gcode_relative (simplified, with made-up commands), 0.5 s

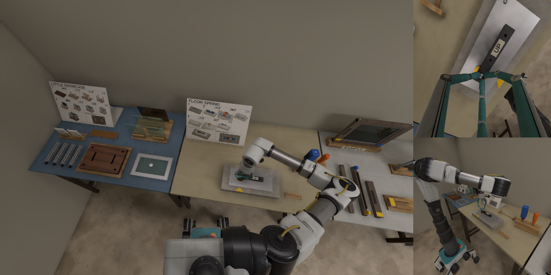R 395 -223 97, 0 0 -100, -98 18 0, 9, tips 0 -11 199, 9 6 198, -9 5 198. Base. Camera 49 -10 1159, 50 0 -87, -1 -100 0

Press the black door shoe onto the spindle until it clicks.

G91 G1 X0.0 Y0.9 Z-12.4 A0.0 B0.0 C0.0 S12.2
M100 (thumb) 0.0 -1.7 1.0
M100 (index) 2.0 1.0 1.0
M100 (middle) -2.2 1.3 1.3
